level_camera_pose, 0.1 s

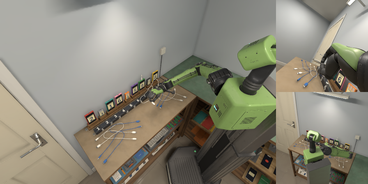R 76 868 733, -54 66 -51, -58 -74 -34, 0, tips 16 38 107, 19 52 108, 7 44 67, -10 41 60. Base. Camera 1041, -2 72 70, 100 3 0
R519717433446566449442426466000t500500500i500500500m500500500r500500500 B500500500

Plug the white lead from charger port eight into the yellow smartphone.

R520725430433559455445420476000t502508495i502492495
